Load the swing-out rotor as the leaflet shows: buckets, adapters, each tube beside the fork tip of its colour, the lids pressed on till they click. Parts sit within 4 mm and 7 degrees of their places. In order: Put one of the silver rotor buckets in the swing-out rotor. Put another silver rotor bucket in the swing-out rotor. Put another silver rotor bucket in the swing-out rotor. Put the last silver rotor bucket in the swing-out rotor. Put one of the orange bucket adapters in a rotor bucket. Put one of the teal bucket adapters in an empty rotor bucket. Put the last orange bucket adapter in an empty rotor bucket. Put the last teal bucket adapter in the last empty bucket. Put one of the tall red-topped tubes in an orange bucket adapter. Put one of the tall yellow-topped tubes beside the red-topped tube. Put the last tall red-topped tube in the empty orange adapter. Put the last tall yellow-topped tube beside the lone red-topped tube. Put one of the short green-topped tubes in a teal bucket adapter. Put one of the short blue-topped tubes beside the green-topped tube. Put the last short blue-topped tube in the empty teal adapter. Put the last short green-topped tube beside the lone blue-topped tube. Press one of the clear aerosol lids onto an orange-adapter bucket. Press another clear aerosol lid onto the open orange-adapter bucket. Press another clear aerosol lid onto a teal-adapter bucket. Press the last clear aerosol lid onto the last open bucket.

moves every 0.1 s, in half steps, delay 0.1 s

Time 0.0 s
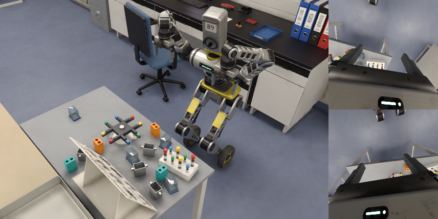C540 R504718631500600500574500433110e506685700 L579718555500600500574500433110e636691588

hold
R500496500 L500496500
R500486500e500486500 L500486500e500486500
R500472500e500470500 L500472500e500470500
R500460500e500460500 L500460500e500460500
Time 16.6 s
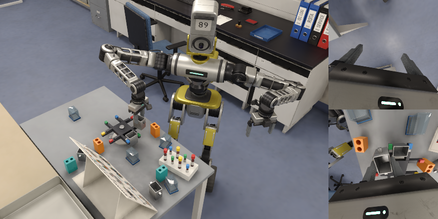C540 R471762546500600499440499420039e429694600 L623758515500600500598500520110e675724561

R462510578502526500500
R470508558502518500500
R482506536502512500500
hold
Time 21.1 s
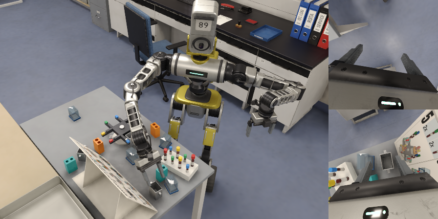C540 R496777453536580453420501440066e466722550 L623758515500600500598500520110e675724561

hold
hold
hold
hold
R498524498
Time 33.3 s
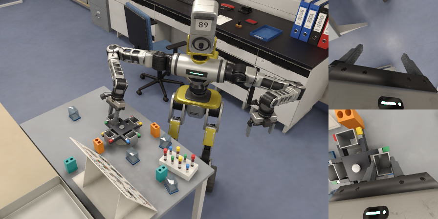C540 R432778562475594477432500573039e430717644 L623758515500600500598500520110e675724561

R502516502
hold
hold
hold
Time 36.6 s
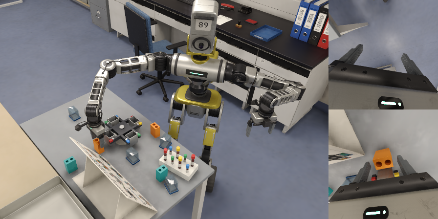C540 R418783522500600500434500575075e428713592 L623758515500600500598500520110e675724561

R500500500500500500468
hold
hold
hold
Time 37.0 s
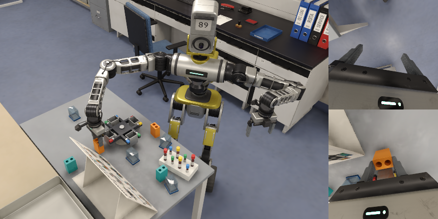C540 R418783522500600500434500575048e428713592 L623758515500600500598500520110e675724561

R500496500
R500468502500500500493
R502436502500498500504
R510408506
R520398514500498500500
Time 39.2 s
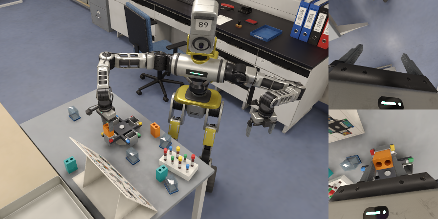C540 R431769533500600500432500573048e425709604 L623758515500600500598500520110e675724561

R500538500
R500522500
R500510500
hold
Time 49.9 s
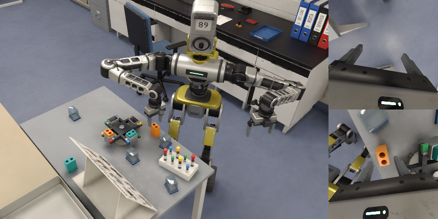C540 R492777554500600500420499441059e430709588 L623758515500600500598500520110e675724561

R500508500
R502522498
R502530498
R500528498
R500518500
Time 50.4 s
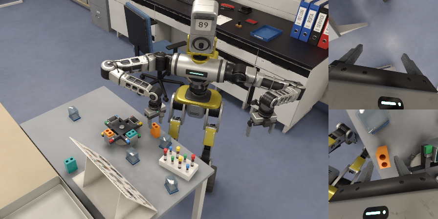C540 R493781553500600500420500441059e430711587 L623758515500600500598500520110e675724561

hold
hold
R500500500500500500468
hold
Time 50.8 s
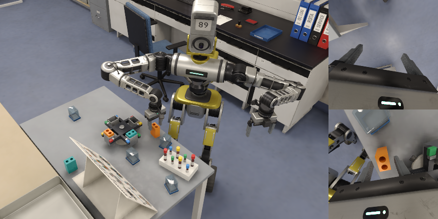C540 R493783553500600500420500441059e430712586 L623758515500600500598500520110e675724561

hold
hold
R500494500
R498468500500498500493
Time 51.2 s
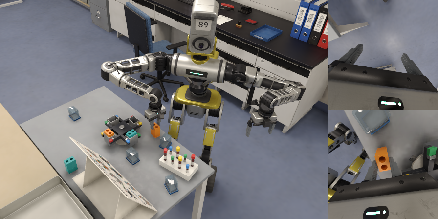C540 R493783553500600500420500441033e430712586 L623758515500600500598500520110e675724561

R494438502500496500504
R476416506500494500500
R456410512500494500500
R432420520500494500500
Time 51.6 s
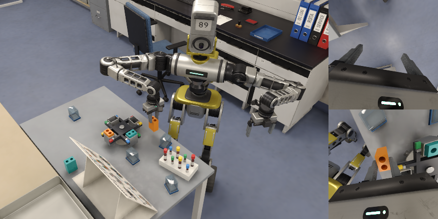C540 R488766555500600499422500438033e428706595 L623758515500600500598500520110e675724561

R416436524502492500500
R406454526502492500500
R406470526502494500500
R428496520500496502500
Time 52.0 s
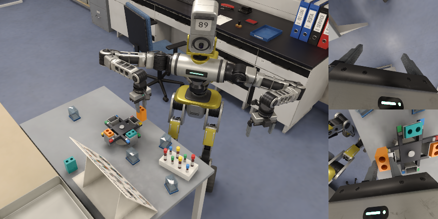C540 R469755560501600500425500434033e424708617 L623758515500600500598500520110e675724561

R454516514500496502500
R478518506
hold
hold
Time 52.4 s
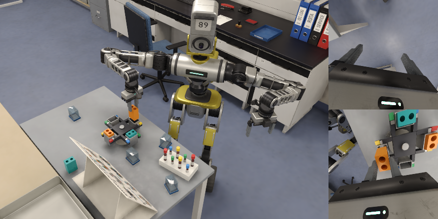C540 R462758562500600500427500432033e424711623 L623758515500600500598500520110e675724561

hold
R500506498
R502514496
R502518496
R500522498
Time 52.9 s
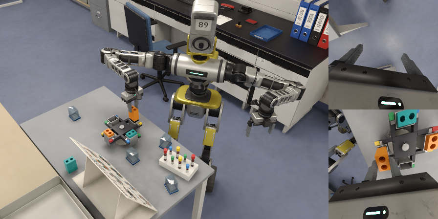C540 R463759561500600500426500432033e424711622 L623758515500600500598500520110e675724561

R500534500
R500548502
R500556502
R500552500
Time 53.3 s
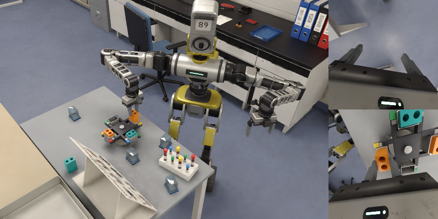C540 R463767561500600500427500432033e424712622 L623758515500600500598500520110e675724561

R500538500
R500522500
R500510500
hold
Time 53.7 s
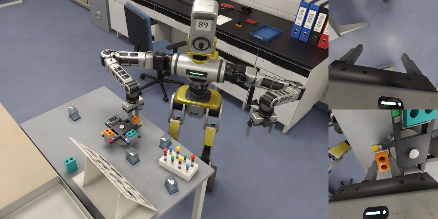C540 R463776561500600500427500432033e424714622 L623758515500600500598500520110e675724561

hold
R500502500500500500514
hold
hold
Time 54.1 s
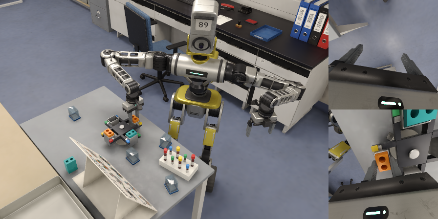C540 R463776561500600500426500432046e424714622 L623758515500600500598500520110e675724561

hold
R500496500
R500482500
R500466500500500500529
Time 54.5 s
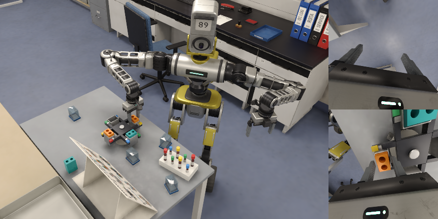C540 R463774561500600500426500432047e424714622 L623758515500600500598500520110e675724561

R500462500
R500466500
R500480500
hold
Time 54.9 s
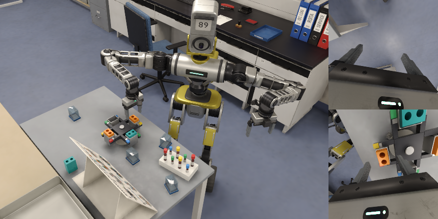C540 R463768561500600500426500432076e424713623 L623758515500600500598500520110e675724561

hold
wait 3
B500500498
B500500494
B500500488
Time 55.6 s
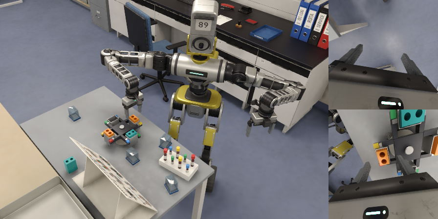C540 R462768562500600500426500432076e424713623 L623758515500600500598500519110e675724561

B500500481
B500500474
B500500468
B500500462
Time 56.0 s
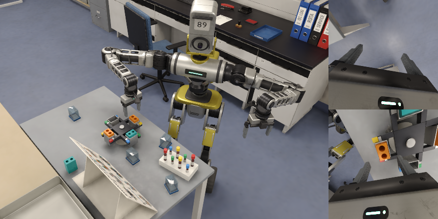C540 R459768568500600500422500437076e426713633 L617758511500600500599500513110e671724552

L498500498 B500500457
R498500502 B500500451
B500500445
B500500440
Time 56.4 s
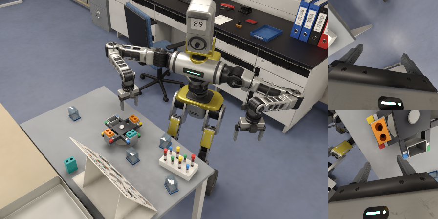C540 R454768582500600500414500449076e430713652 L602758503500600500600500499110e661722535

B499500436
B500500432
B500500428
B500500425
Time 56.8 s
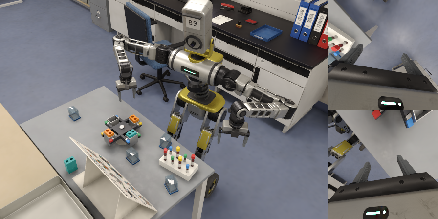C540 R450768602500600500406500467076e441713677 L579758497500600500598500479110e643722516

B500500422
B500500420
L498500500 B500500418
B500500416
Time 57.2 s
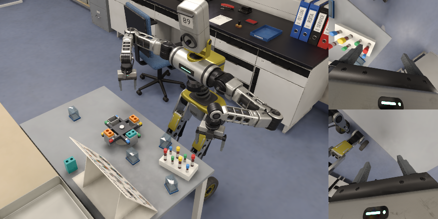C540 R450768624500600500401500487076e454713697 L555758494500600500591500460110e624722502

L500500500500500500500 B500500415
L500500500 B500500415
B500500415
B500500416
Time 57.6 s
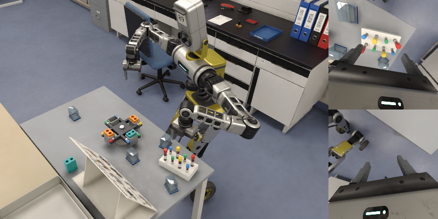C540 R456768651500600500401500512076e478713720 L524758498500600500578500438110e593722488

B500500417
B500500419
B500500421
B500500424
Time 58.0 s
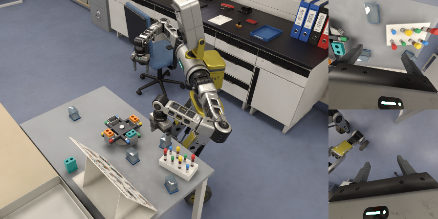C540 R469768675500600500407500537076e508713736 L497758510500600500560500420110e561721483

B500500427
B500500431
B500500435
B500500439
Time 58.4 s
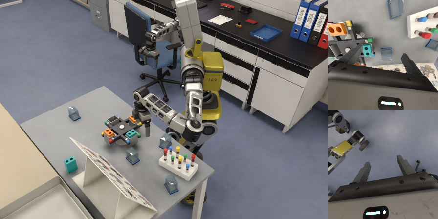C540 R486768694500600500419500558076e542713744 L473758527500600500539500408110e526721486

B500500444
B500500449
B500500455
L502500498 B500500460
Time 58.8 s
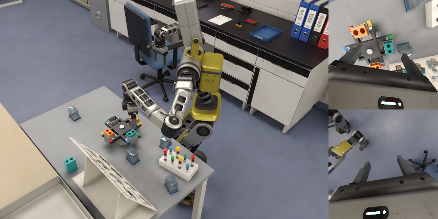C540 R501768704500600500430500571076e563713744 L460758542500600500523500403110e506722492

B500500466
B500500472
B500500479
R498500498 B500500486
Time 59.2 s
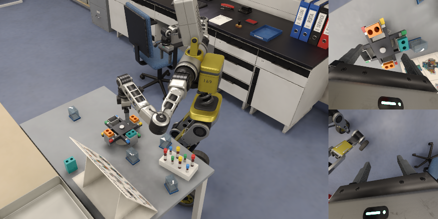C540 R510768709500600500437500578076e574713743 L454758551500600500513500401110e496723497

L500500498 B500500492
B504500497
B515500500
B531500501
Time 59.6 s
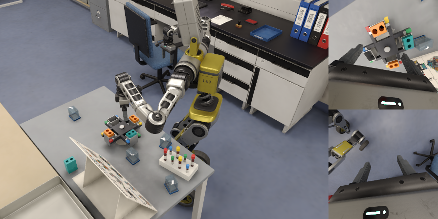C540 R511767710499600500438499579076e573713744 L452758554500600500511500401110e492723499

B543500500
B546500500
B539500500
B525500500
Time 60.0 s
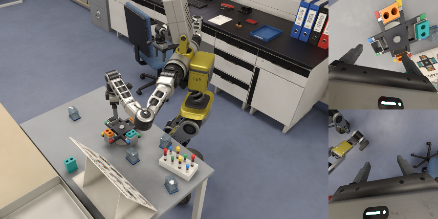C540 R494768717500600500438500579076e556713750 L435758560500600500511500401110e475723505

B509500501
B500500505
B498500511
B500500517
